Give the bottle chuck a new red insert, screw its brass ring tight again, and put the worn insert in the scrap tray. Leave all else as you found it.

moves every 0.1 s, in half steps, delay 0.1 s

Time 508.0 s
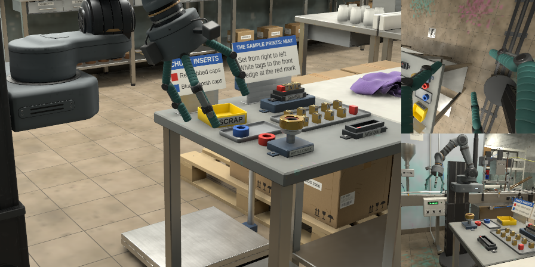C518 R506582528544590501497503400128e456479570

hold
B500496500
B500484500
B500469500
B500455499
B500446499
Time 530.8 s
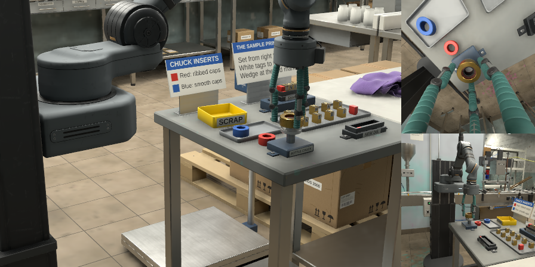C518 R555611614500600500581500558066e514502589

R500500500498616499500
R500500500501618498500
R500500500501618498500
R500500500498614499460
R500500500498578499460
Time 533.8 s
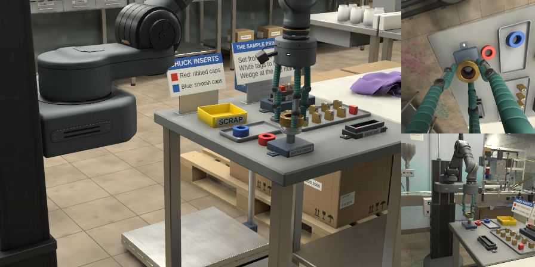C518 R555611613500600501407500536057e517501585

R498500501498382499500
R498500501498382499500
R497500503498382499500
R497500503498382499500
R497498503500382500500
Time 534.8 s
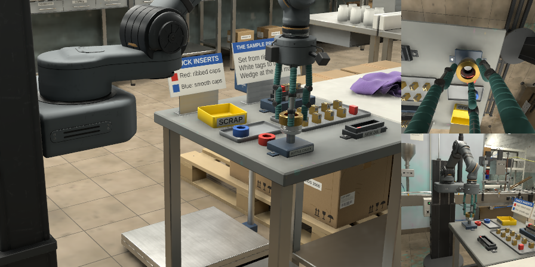C518 R555610614500600500485500401057e518502582

hold
hold
R502498501
hold
R501498498
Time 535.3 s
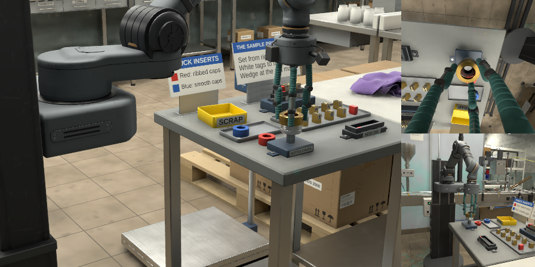C518 R555610614500600500484500401057e518502582

hold
hold
hold
R500482500
R504464501500502500500
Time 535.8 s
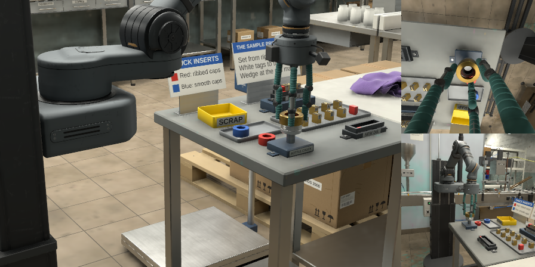C518 R555608613500600500484500401057e518501582

R521464500500508500500
R544480498500516500500
R579504500500524500500
R602528500500526500500
R596564498500526500500
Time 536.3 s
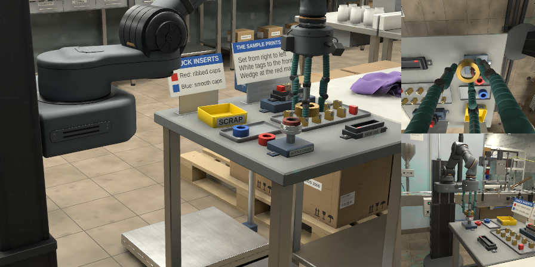C518 R570606613499600499468499405057e526510582

R575590499501526496500
R544592500501524496500
R520576502501522496500
R506552500501514496500
R500530500
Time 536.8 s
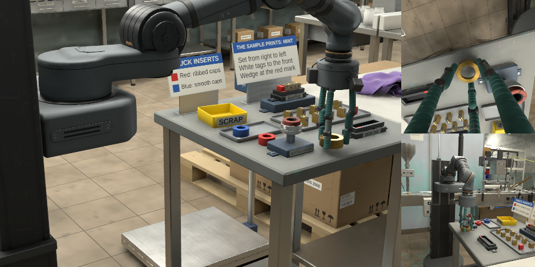C518 R581626613499600499451499413057e534529585

R499512502
R500504500
hold
hold
R500500500
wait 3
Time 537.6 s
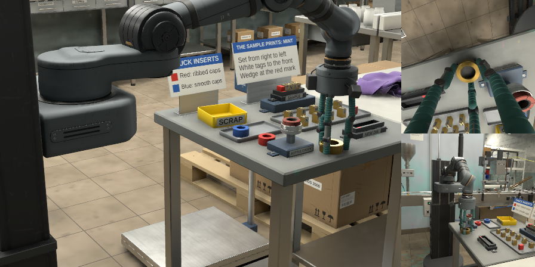C518 R581628613500600500450500413057e535530585

R500502500500500500511
hold
hold
hold
R500498500
R500490500
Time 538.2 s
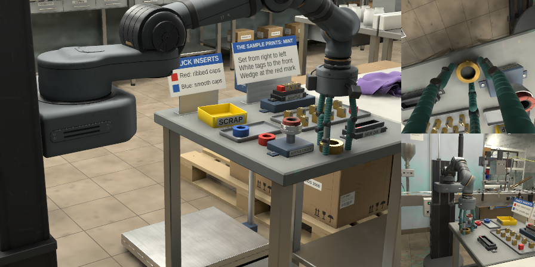C518 R581628613500600500450500413068e535530585

R500478500501496498500
R502468501501486488500
R502458501504478480500
R496446501505472474500
R490442499506468473504
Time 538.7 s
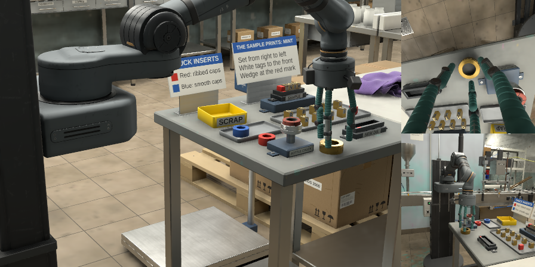C518 R581620613511599502461506408068e529515582

R480444498505464474500
R472448496507462475500
R462454495509462476500
R454464493510462478500
R446474493510460480500
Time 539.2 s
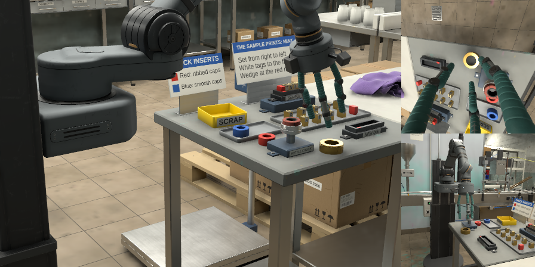C518 R576607612531594515493518402072e518498575

R443482494512460481500
R445490495515458484500e482480447
R447496495517458484500e496494441
R454500495521458485500
R461502499523458486500
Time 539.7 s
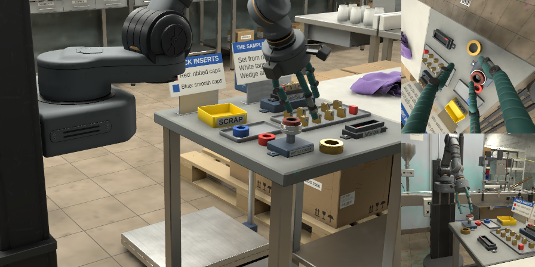C518 R562602611538584539533527410072e511489562

R468504503524460488500
R476502504524464488500
R485500502524468488500
R489498501522474490500
R496500501
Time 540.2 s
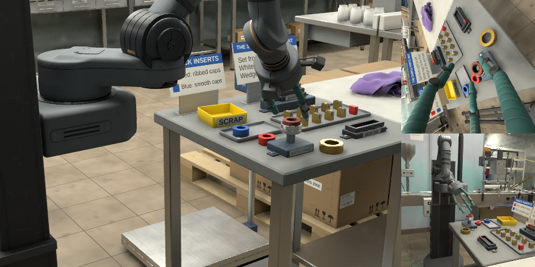C518 R555601611530567567565537434072e519494553

R498502499504496499500
hold
hold
R505512505500500500496
R507522510
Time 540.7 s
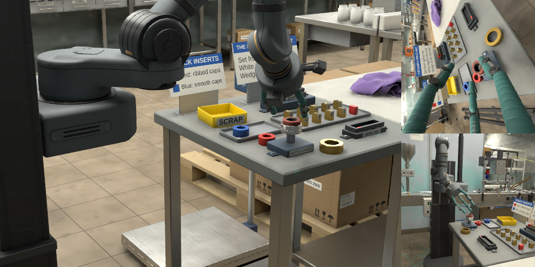C518 R554601611528563573570539440072e523498551

R507526512
R507522510
R505518505
R503512503
R501506502
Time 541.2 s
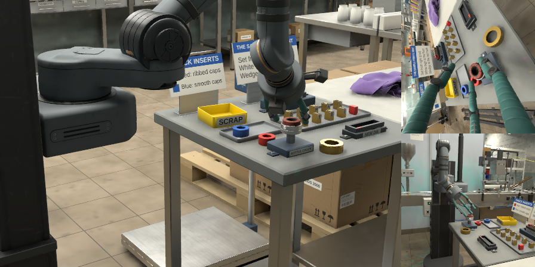C518 R556607613528563573570539440068e526502554

hold
hold
R500500500500500500460
R500500500500500500460
R502500501500500500460
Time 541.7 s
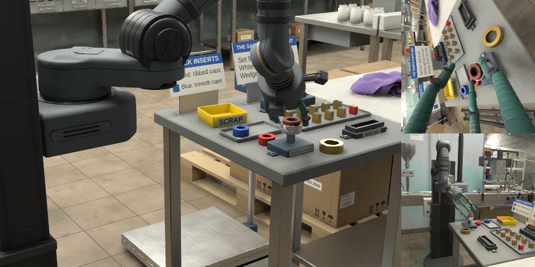C518 R556607614528563573570539440068e527503555

R500500500500500500460
R500500500500500500460
R500500500500500500490
R500500500500500500490
R500500500500500500490
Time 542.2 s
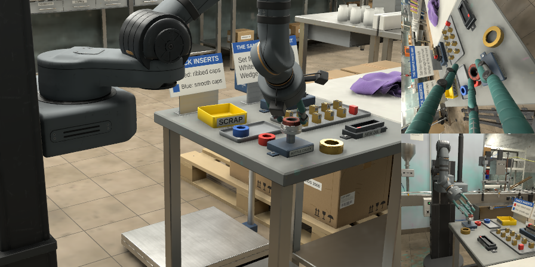C518 R556607614528563573570539440051e527503555

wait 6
R499502502
hold
hold
R498482501
R497466503
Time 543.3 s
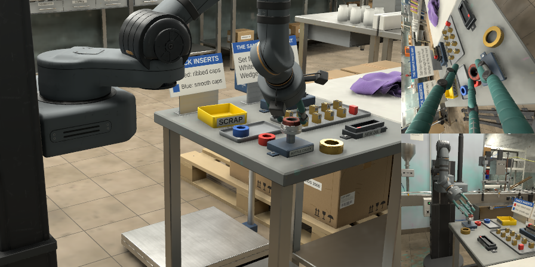C518 R556607614528563573570539440050e526502554

R491464516
R482474532500500500500
R468488562
R452496586
R444500602
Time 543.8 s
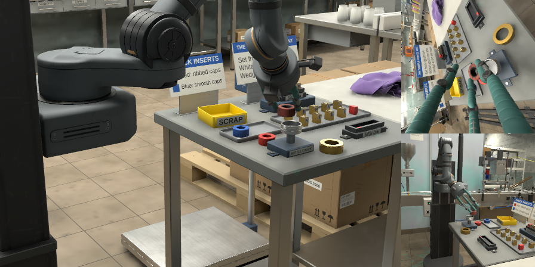C518 R551601623527563573570539440050e518497563

R441502606
R441504606
R441506606
R441506606
R441510606
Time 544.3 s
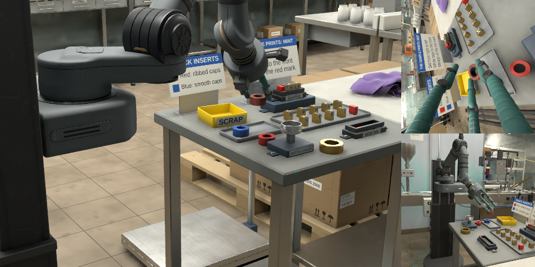C518 R536601649527563573570539440050e507498582

R441516604
R445522599
R454528582
R466532561
R481528536
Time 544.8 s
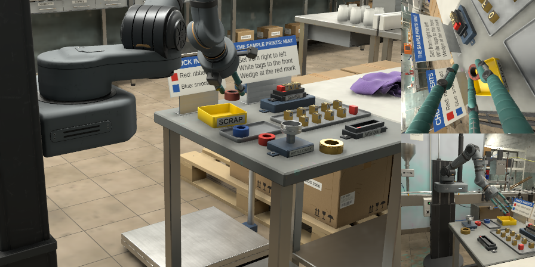C518 R521606676527563573570539440050e494505602

R492522514
R499512502
R500504500
hold
hold
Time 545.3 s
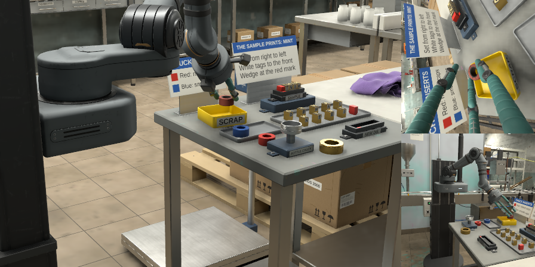C518 R518611681528563573570539440050e492510608

R494516500
R487532501
R489540503
R495540503
R498530499
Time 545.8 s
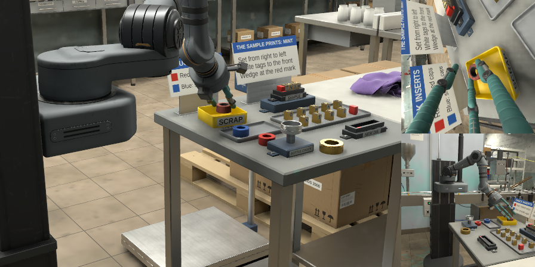C518 R516618681528563573570539440050e491514611

R499520498
hold
R500502500
hold
hold
R502502501498500499510
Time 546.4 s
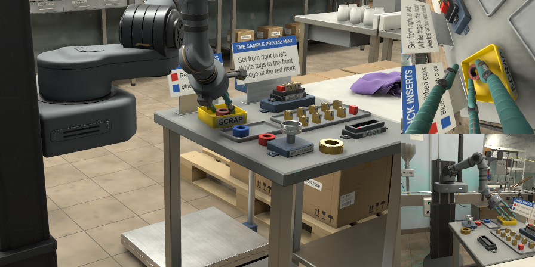C518 R516621681528563573570539440050e492518613

R502502501498500499508
hold
hold
hold
hold
R500490500
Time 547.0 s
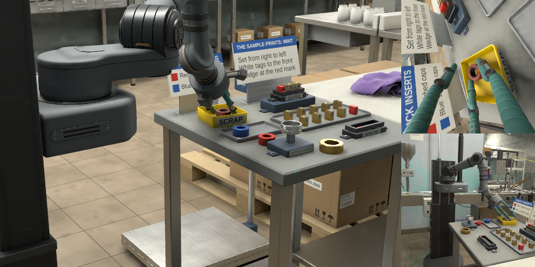C518 R516622681528563572570538440059e492518613

R500474500
R502466494496504505500
R506468487491512516500
R515476469485518523500
R528484446480524527500
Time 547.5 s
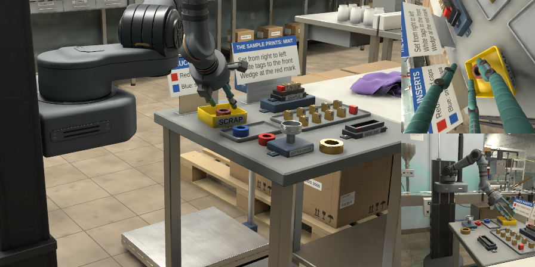C518 R517615679527568568564541434059e492508608

R538492426477528529503
R545496415477530529500
R547500409475534528500
R547502407473536528500
R547504409474536526500
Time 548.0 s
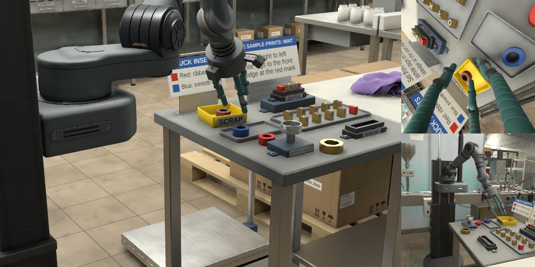C518 R526613661523585548535539415062e497500598

R547504407474536524500
R545506409474536524500
R543508415475536522500
R538510426476536520500
R530510440476534518500
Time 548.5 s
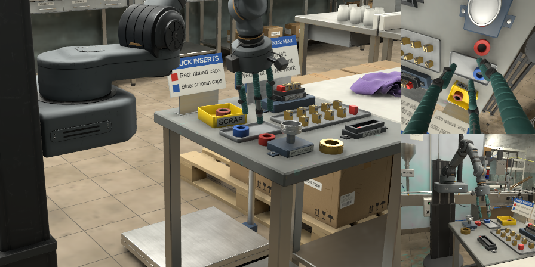C518 R539614635511598518493519402062e508498590

R518512457479532517500
R509512476479528515500
R504510487485518510500
R501504496493508504500
hold
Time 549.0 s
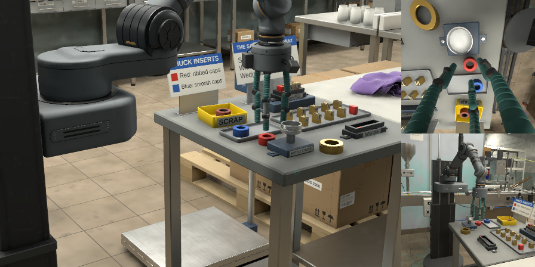C518 R543617626500600501470501405062e512504593

hold
hold
R496514499500500500488
R495528496
R495534496
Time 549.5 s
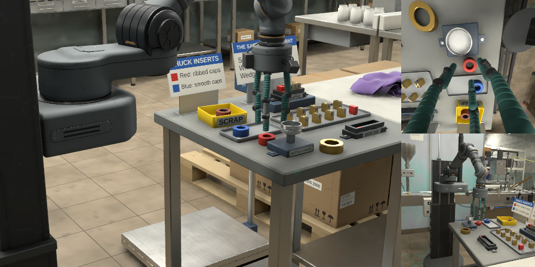C518 R543618626500600500469500405061e513505594

R496530499
R498522499
R500516500
hold
hold
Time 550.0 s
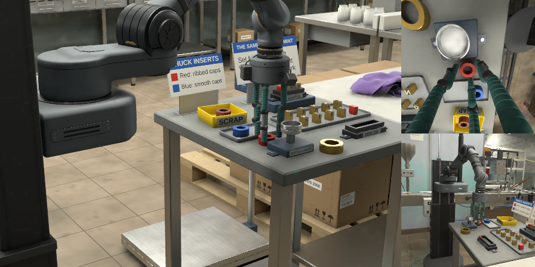C518 R542625626500600500469500405050e514508596

hold
R500500500500500500460
R500502500500500500460
R500502500500500500460
R501502498500500500460
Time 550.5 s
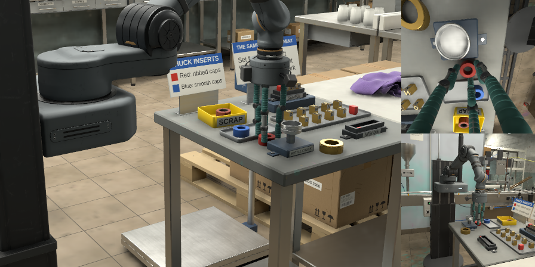C518 R542625626500600500469500405043e514508596

R501502498500500500460
R501502498500500500490
R500502500500500500490
R500502500500500500490
hold
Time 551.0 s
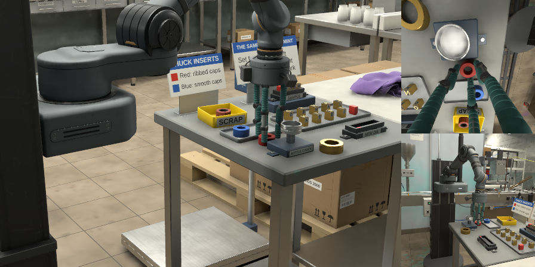C518 R542625626500600500469500405042e514508596

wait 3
R500490500
R501474498
R502446499500498500500
R506422493498494501500
R520412483498492501500
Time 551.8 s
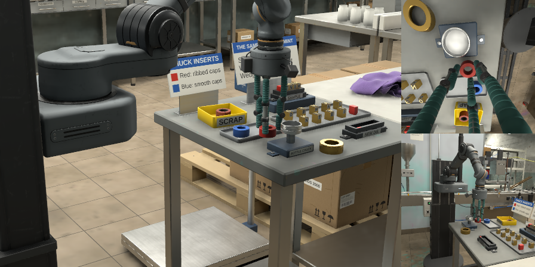C518 R542617625500600500470500405042e513505594

R536418469500492500500
R553450455500492500500
R559486448499492502500
R546508461499494502500
R529516477500496500500
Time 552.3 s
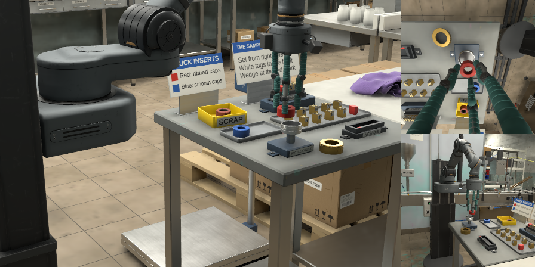C518 R553603615499600500477500403042e515498583

hold
hold
R500500500
hold
hold
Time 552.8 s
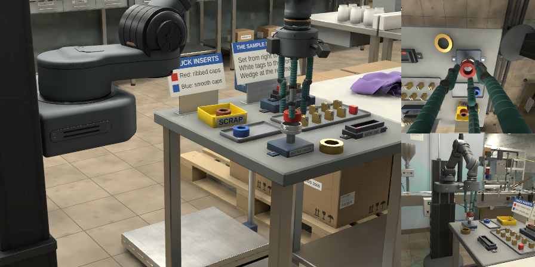C518 R556605613500600500478500402042e517500582

hold
R498502499
R498508499
R498510499
R500512500
R500512500
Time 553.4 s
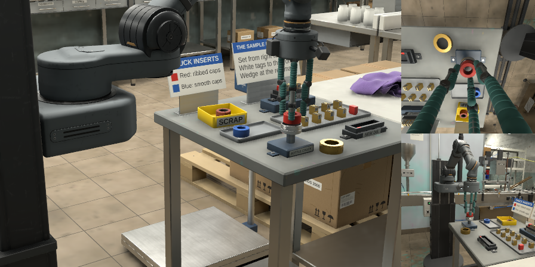C518 R555607613500600500478500402042e518500582

R500510500
R502512501
R502512501
R502510501
hold
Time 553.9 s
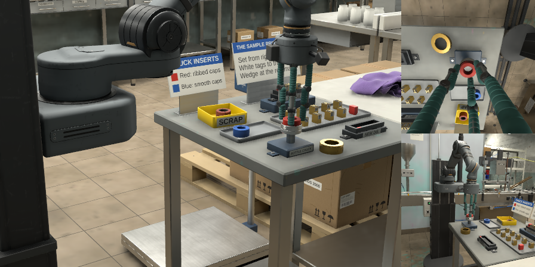C518 R555610613500600500478500402042e519502583

hold
R502502501500500500512
hold
hold
hold
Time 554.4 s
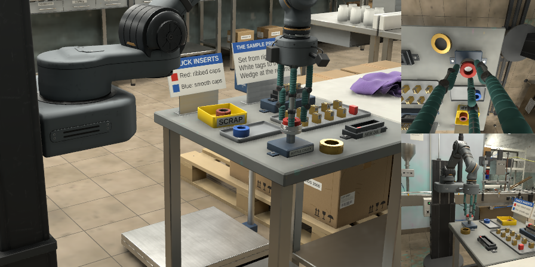C518 R556610613500600500478500402052e519502583

R500496500
R506482500
R519472499500502500500
R552480498500508500500
R584492499500514500520
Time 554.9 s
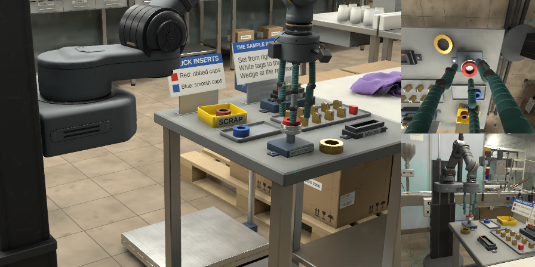C518 R559606613500600500477500403054e520503582

R598504499500518500500
R590514499500518500500
R563536499501518498500
R537552500501518498500
R518546503501514498500
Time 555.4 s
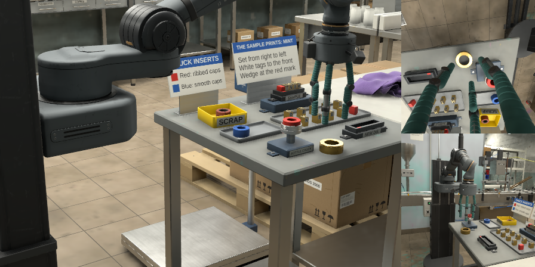C518 R579611612499600500462499408074e533522584

R508532502501510496500
hold
R500502500
R502498501500500500500
hold
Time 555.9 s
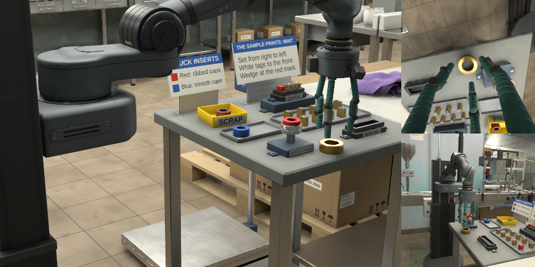C518 R581617613500600500456500410074e533524584

hold
R500516500500500500497
R500532500500502500500
R502542501
R502540501500502500500
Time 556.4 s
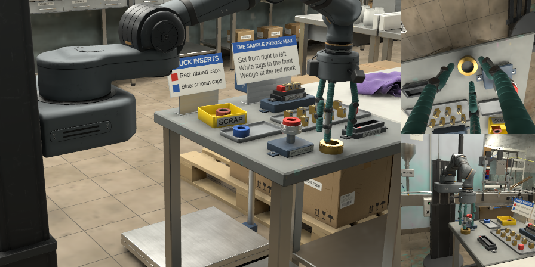C518 R581621613500600500455500411071e534528585

R500530500
R500518500
R500508500
hold
hold
